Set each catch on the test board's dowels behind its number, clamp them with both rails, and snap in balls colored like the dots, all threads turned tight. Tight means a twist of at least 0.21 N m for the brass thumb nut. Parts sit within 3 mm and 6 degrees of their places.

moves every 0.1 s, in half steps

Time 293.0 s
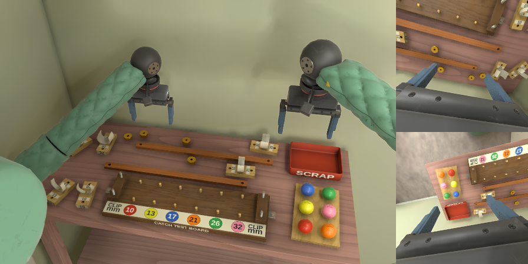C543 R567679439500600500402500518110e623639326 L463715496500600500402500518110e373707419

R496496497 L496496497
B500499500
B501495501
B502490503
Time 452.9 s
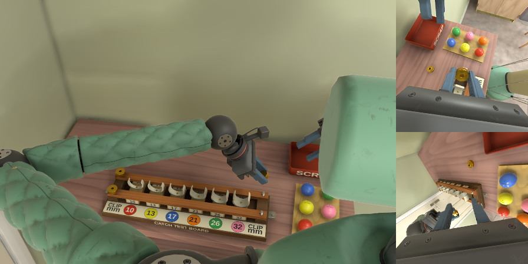C543 R575716459421561495560577478044e711701377 L546719439560580503492510401028e395665392

R564530504505500428500 L499546458512530561500e573462584
R565528501505500428500 L497548462508530561500e586462587
R562526498505500428500 L497548466504528558500
R555524497504500431500 L497550470503526550500
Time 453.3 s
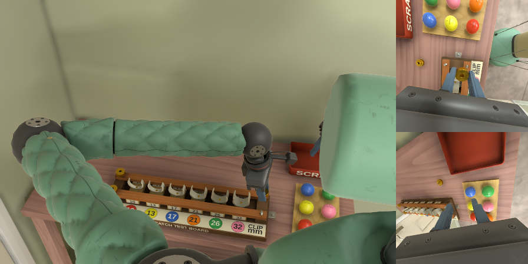C543 R591723460468595498593531479044e712688387 L545731431515599501465506407028e411658409

R542518495503498438500 L497550477501520538500
R526510494503498452500 L497542486498512523500
R515504495502498468500 L498534487499506512500
R506500495500500482500 L500522491e515510508
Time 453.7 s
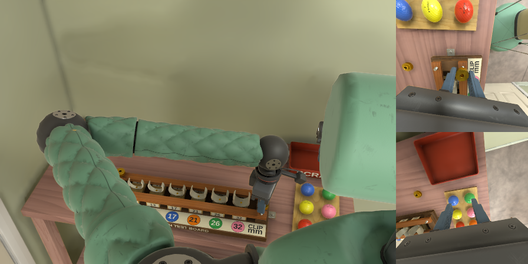C543 R598726460498600500598502480044e707683395 L545740428500600500457500410028e422659416

R502498495501500493500 L500512496500502500500
R500498496 L499506498
hold
hold
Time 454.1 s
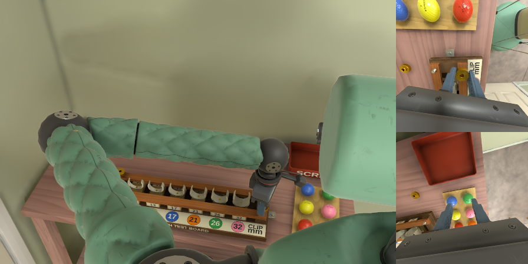C543 R598726459500600500598500480044e706683396 L545742428500600500456500410028e423659416

hold
hold
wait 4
R496496497
R495496498 L496498497
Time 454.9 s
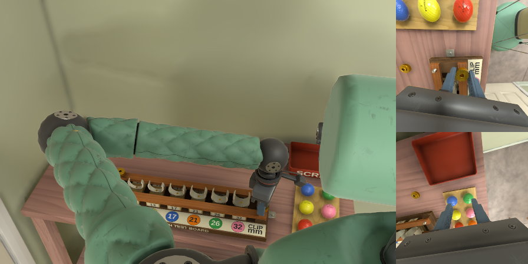C543 R598726459500600500598500480044e706684396 L545742428500600500456500410028e423659416

R495496498
hold
hold
L498502496
L498508496
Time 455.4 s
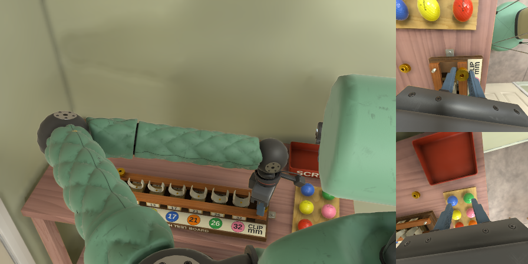C543 R597726459500600500598500480044e706684396 L545742428500600500456500410028e423659416

L496512497
L496512497
L498508496
hold
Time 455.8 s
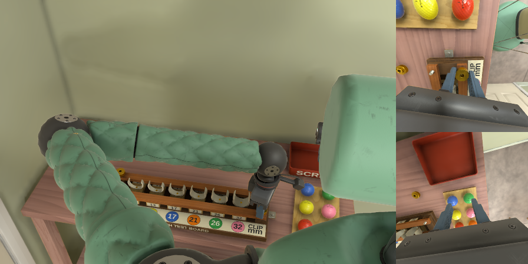C543 R597726459500600500598500480044e706684396 L545745428500600500456500410028e423661416

L498498496
hold
L498498496500506500500
L498498496500546500500e509482509
L498498496500588500500
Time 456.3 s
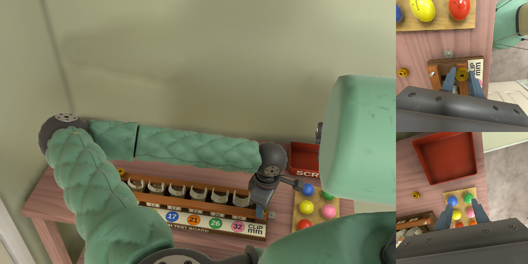C543 R597726459500600500598500480044e706684396 L545745428500600500445500417028e423660416

L498498496500608500500e512464514
L498498496500614500500
L498498496500612500500e512462514
L498498496500612500500
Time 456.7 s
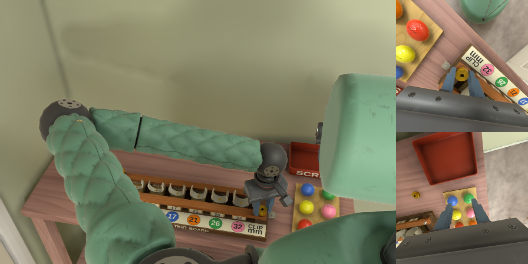C543 R597726459500600500598500480044e706683396 L545745428500600500401500483028e425651419

L498498496500614500500e513464513
L498498496500614500500
L498498496500614500500e518464513
L498498496500612500500
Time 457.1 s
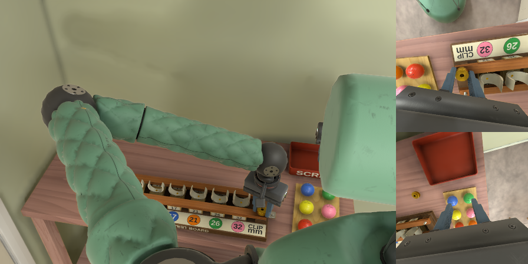C543 R597726459500600500598500480044e706684396 L545745428500600500415500553028e428643422

L498498496500612500500
L498498496500610500500e516472510
L498498496500614500500
L498498496500614500500e519468511
